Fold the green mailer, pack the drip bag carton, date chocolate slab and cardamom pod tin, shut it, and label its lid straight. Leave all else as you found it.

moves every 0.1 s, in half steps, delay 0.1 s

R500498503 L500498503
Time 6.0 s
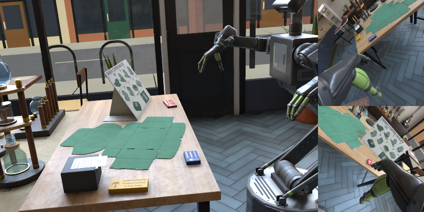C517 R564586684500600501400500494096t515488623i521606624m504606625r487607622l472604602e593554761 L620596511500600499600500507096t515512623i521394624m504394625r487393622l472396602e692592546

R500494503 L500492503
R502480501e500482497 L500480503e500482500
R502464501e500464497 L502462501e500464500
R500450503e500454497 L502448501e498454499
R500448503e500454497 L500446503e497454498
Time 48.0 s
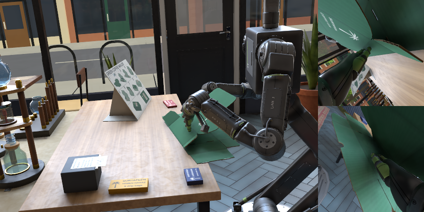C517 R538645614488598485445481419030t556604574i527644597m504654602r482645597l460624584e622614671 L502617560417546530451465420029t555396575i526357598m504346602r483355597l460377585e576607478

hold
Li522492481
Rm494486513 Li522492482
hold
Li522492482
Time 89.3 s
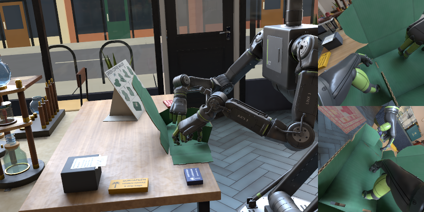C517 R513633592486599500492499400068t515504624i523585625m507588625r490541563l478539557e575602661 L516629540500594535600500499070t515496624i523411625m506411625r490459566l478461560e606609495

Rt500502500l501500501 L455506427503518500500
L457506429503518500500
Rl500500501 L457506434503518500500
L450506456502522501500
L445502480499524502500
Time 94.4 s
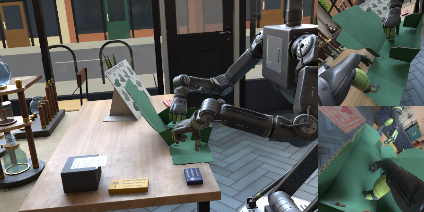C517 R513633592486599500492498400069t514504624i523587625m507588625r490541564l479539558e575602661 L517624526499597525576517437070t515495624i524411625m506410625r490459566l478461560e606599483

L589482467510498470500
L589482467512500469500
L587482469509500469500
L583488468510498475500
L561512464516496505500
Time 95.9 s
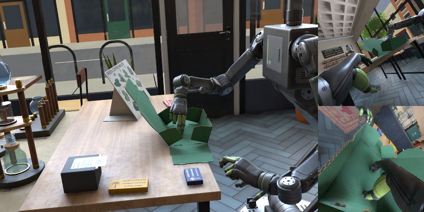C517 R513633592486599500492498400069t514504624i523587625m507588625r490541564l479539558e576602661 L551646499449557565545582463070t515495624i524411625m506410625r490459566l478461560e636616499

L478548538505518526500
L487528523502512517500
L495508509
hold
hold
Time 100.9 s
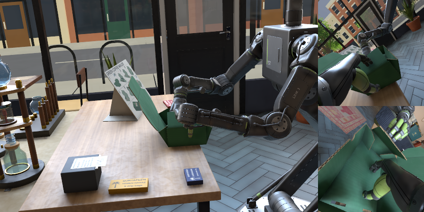C517 R513633592486599500492499400069t514504624i523589625m507588625r490541564l479539558e575602661 L520615548500587550501550413070t515495624i524410625m506410625r490459566l478461560e588601500

L500490526m500503501
L501486531
L502486530
L502498520497500500500m501496501
L501512506m501495501
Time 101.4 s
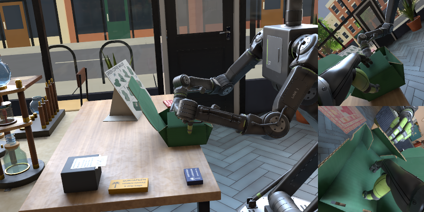C517 R513633592486599500492499400069t514504624i523589625m507588625r490541564l479539558e576602661 L520613554500587549502549413067t515495624i524411625m506416625r490459566l478461560e587601502

L501518493496500499500m501494500
L501516488496500499500m501495500
L502510491
L502506497497500500500m500502500
Lm500504500
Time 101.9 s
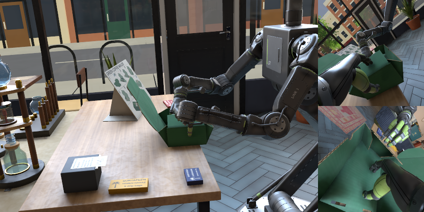C517 R513633592486599500492499400069t514504624i523589625m507588625r490541564l479539558e576602661 L520616553500588548502548412072t515495624i524411625m507406625r490459566l478461560e588601502

Lm500505500
L501502498m500506500
L501490496501500498500m500507500
L499476492506498499500m500508500
L503466482510498500500
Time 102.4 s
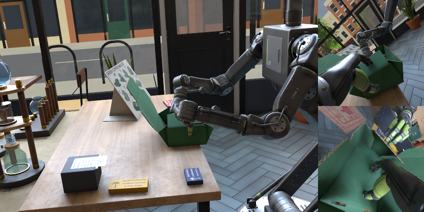C517 R513633592486599500492499400069t514504624i523589625m507588625r490541564l479539558e576602661 L519614552500587549502549413070t515496624i524411625m507411625r490459566l478461560e588601501

L509466472513500500500
L513470464513500500500m500499500
L515476458513500500500m500497500
L517486452512500501500
L515496448512498501500
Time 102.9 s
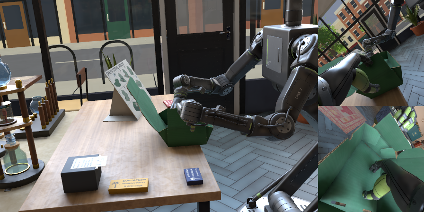C517 R513633592486599500492499400069t514504624i523589625m507588625r490541564l479539558e576602661 L523607542499581559502559419069t515495624i524411625m507411625r490459566l478461560e591601497

L519506446513492500500
L522514446516486499500e545512474
L519518449514482501500
L516518457510482500500
L511510476504490501500
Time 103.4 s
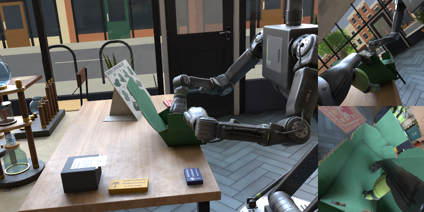C517 R513633592486599500492499400069t514504624i523589625m507588625r490541564l479539558e576602661 L527610528490573568512568428069t515495624i524411625m507411625r490459566l478461560e602604491

L503502492
L500500503500500500500
L500498503
hold
R502508504t501501501r500500501
R496496502500502500500t501497501i500504501m500505501
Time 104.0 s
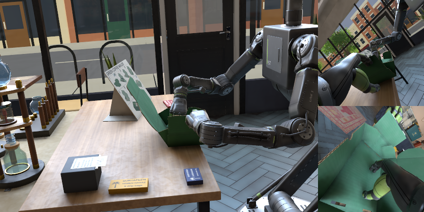C517 R513633592486599500492499400069t514504624i523589625m507588625r490541564l479539558e576602661 L527611527489572568512569429069t515495624i524411625m507411625r490459566l478461560e603604491

R493478499t501490501i500510501m500512501l500500501
R496442502497502500500t501485499i500511500m500516500r500500501
R503414510497506500500i500511499l500500501e483482502
R504418521498524493500
R502436527497542485500i500504499
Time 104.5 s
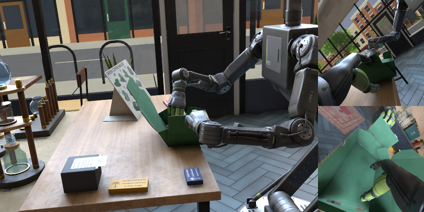C517 R512621593486599500487498401096t515490624i524603625m507604625r491541566l479539559e573599661 L527611527489572568512569429069t515495624i524411625m507411625r490459566l478461560e603604491

R500444530496550482500
R500448530496554482500
R498468532497562488500
R499488534501570493500
R500498536501572496500
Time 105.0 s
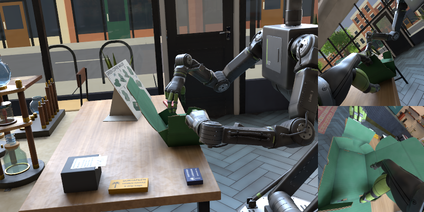C517 R512609601500600500439500421096t515489623i523602626m507605625r491541566l479539559e574599664 L527611527489572568512569429069t515495624i524411625m507411625r490459566l478461560e603604491

R499498537501572498500
R499498537502574497500
R500498536501574496500
R499498534502572497500
R500500533502568497500
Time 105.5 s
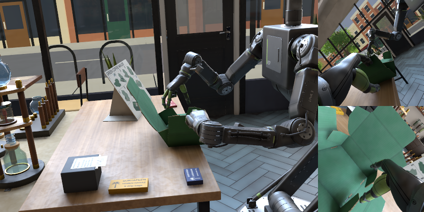C517 R511609610503600500403503478096t515489623i523602626m507605625r491541566l479539559e576603661 L527611527489572568512569429069t515495624i524411625m507411625r490459566l478461560e603604491

R500500520501544498500
hold
R500498503
hold
hold
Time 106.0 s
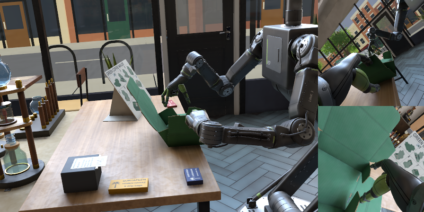C517 R511609614504600500400504504096t515489623i523602626m507605625r491541566l479539559e576603659 L527611527489572568512569429069t515495624i524411625m507411625r490459566l478461560e603604491

hold
R503498502
R505498504
hold
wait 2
R499508504500504500500
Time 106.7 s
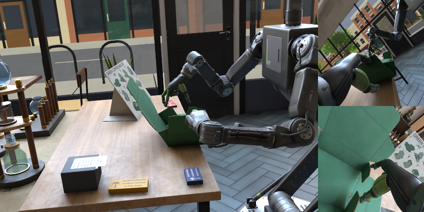C517 R511609614504600500400504503096t515489623i523602626m507605625r491541566l479539559e576603659 L527611527489572568512569429069t515495624i524411625m507411625r490459566l478461560e603604491

R498516509500506500500
R499518507
R502516504
R507510501
R514504501i501503499
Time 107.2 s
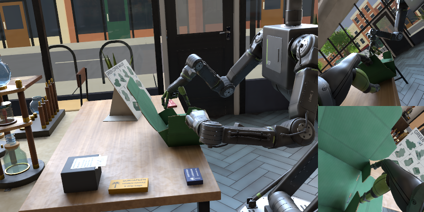C517 R511613615504600500400504506096t515489623i523603625m507605625r491541566l479539559e578605660 L527611527489572568512569429069t515495624i524411625m507411625r490459566l478461560e603604491

R522504502500498497500i501503499
R524504501499498494500i501503499
R526504500501498493500
R523504500500498490500
R521504499500496490500
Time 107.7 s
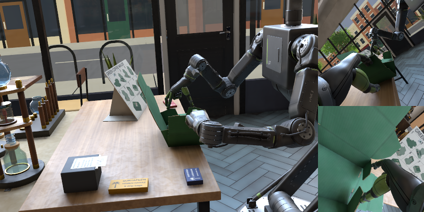C517 R516613615506600500400506505096t516489623i524606624m507605625r491541566l479539559e580606661 L527611527489572568512569429069t515495624i524411625m507411625r490459566l478461560e603604491

R517506501
R512510501500498500500
R507512501499500507500i501499500
R504510501501500506500
R504508501
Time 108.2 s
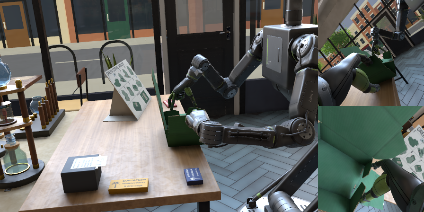C517 R519614614505600499400505504096t515489623i524605625m507605625r491541566l479539559e582607662 L527611527489572568512569429069t515495624i524411625m507411625r490459566l478461560e603604491

hold
Ri500504498
Ri500506498
Rt500510502i500499499m500494500
R502508501500500500500t500516501i500491499m500488500
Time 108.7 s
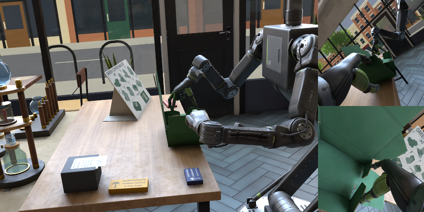C517 R519614614505600500400505503096t514489623i524602625m507604625r491541566l479539559e582608662 L527611527489572568512569429069t515495624i524411625m507411625r490459566l478461560e603604491

R498510499i500490500m500488500
R497512498t501511500m500488500
R500510497500500503500i500492499m500495500
R500510497t501504500i500496500m500495500
R500510497i501495500m500497500
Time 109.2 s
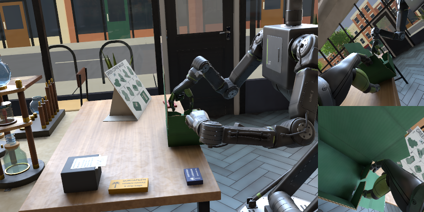C517 R517615614503600500400503504067t515507624i523589625m506589625r491541566l479539559e582608661 L527611527489572568512569429069t515495624i524411625m507411625r490459566l478461560e603604491

R501510498t501504500i500499500
R501510498502500501500t501509500i500497500m500496500r500500498l500500498
R501512496500500503500t501512500i500496501m500495500r500500497l501500497
R500512497t500507500
R502512497500500500500t500501500i501497500m500498500r499500497l501501497
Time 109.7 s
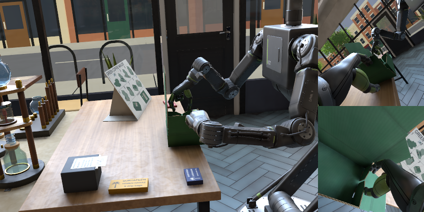C517 R517615613500600500400500504053t516516624i523585625m506583625r491541564l479539557e583608661 L527611527489572568512569429069t515495624i524411625m507411625r490459566l478461560e603604491

R501514496502500501500t500496500i501499500m500501500r499500497
R501514496502500501500t500495500i501500500
R502514497502500501500t501494501m500502500r500501499
Ri500502500r500501501l500500501
R503516500t502494501
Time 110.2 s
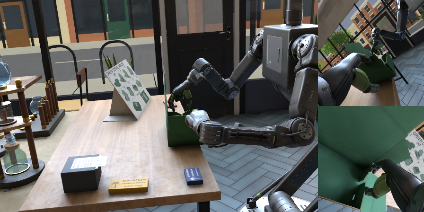C517 R516616612498600500400498505053t513516624i523583626m506584625r490541561l479540555e583608661 L527611527489572568512569429069t515495624i524411625m507411625r490459566l478461560e603604491

R503516500m500501500r500500502l500499502
hold
Rr500499502
Rl500500501
Ri501503500
Rr500500501
Rt502494500l501500501 L501498506
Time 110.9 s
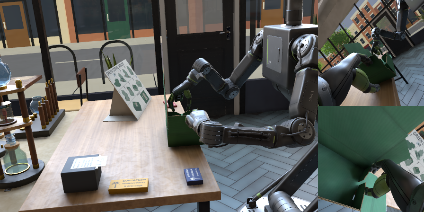C517 R516616612498600500400498504054t513515624i523583625m506585625r490540564l478539558e583608660 L528611527489572568512569429069t515495624i524411625m507411625r490459566l478461560e603604491

Rt502493500m500501500r500500501 L496490525496508499500
R504516501500500500500t502492500i500504500m500502500r500500501l500500501 L492482547491516498500
Rr500500502l500500501 L483478561486520499500
Rt503491501m500502500l500500501 L480482565483518499500
Rt503490501i500505500r500500501 L482490562486512499500
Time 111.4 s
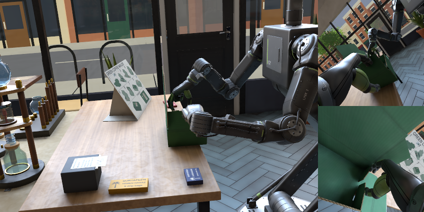C517 R516616612497600500400497504056t513514623i523583625m507587625r490540566l479539559e583608661 L525607538498579562503562421069t515495624i524411625m507411625r490459566l478461560e594601495

Rt503488501i500506500 L486502557490504500500
Rt503487501i500507500 L488512549489500501500
Rt503486500i501507500 L487518543487500500500
Rt502485500i501507500 L487524536487500500500i499500500
Rt502485499i501504500 L490528530487498500500
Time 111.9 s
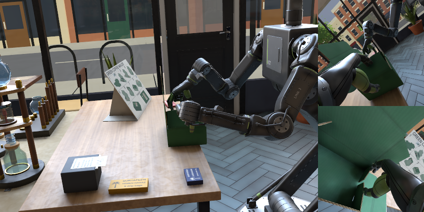C517 R515615612497600500400497505061t516512624i524588625m507587625r490540566l479539559e583608661 L521611549500584554502554416069t515495624i524411625m507411625r490459566l478461560e589601499

Rt500484499 L495518519492498501500
Rt499484499 Lm499499501
Rt497485499i500501500 Li501500500
Rt497485499 L502500501
Rt497498500i500498500m500498500
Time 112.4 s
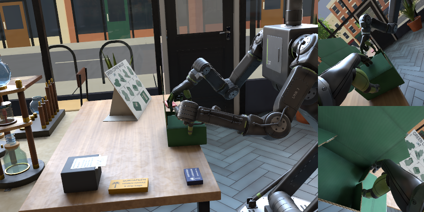C517 R515615612498600500400498505068t518506625i524590625m507587625r490540566l479539559e583608660 L520614552499587550502550413070t515495624i524411625m506411625r490459566l478461560e588601501

Rt498507500i500495501m500496500r500500498l500500499
Rt498514499i499493500m500494499r500500497l501500497
Rt499513499
Rt499510500i500495500m500498500r500500497
Rt499505500m500501500r500500497l501500498
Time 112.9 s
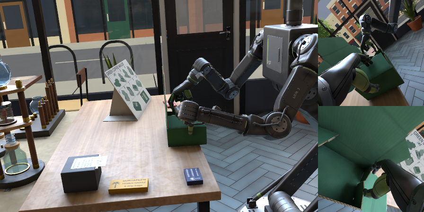C517 R516615611499600500400499504058t516510624i523584625m506582624r490540563l479539557e583608660 L520614552499587550502550414070t515495624i524411625m506410625r490459566l478461560e588601501

Rt499496500i501503500m500506501r500500502l500500502
Rr500500502 Lm501500500
Rt499496501
Rt499496501m500505501r500500502l500500502
Ri500501500m500505501
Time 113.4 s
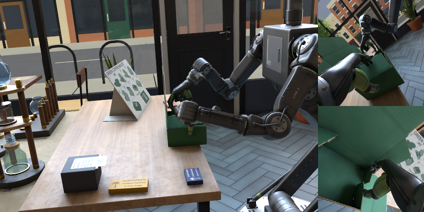C517 R516615611498600500400498505064t516507625i524587625m506586625r490540565l479539559e583608660 L520614552499587550502550414070t515495624i524411625m506410625r490459566l478461560e588601501

Rt498497500m500504501
L500500503497500500500
Rt498496500m500504501 L499510504490500500500
L501524506483500499500
L505530504480500500500
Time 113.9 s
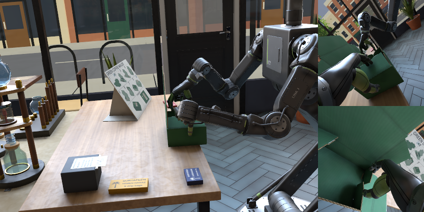C517 R516615611498600500400498505065t516507625i524587625m506587625r490540566l479539559e583608660 L520616552500589546502546411070t515495624i524411625m507409625r490459566l478461560e588601501

Rt497496499m500503500 L510530500480500500500
L514528495478500498500m500503500
R506518502 L515526491476502499500i500501500
L514522488474502500500m500504500
L514518488476500499500
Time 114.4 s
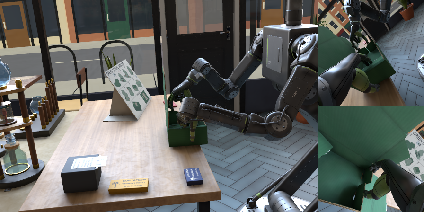C517 R516615612498600500400498505067t513506624i524587625m506589625r490540566l479539559e583608660 L522624550500597526502526403071t515495624i524410625m506409625r490459566l478461560e589600499

Rt501496500 L512512491483500499500
Rt502496501m500501501 Li500502500m501503500r500501500
hold
Rt502496501m500500501 Li500503501m501504500
Rt502496500 Lr499502500
